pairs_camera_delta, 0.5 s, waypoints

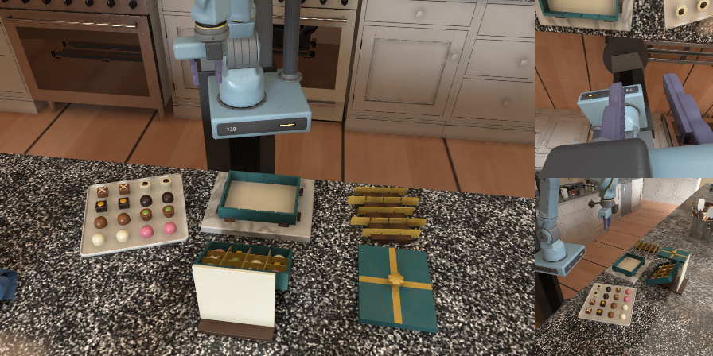R -109 -214 943, 0 76 65, -99 10 -12, 36. Base. Camera 761, 0 -76 -65

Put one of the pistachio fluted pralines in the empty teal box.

position x=-82 y=+168 z=+39 rotation rx=-0.5 ry=-1.8 rz=-1.0 | base forward=+0 left=+0 turn_left=+0.0
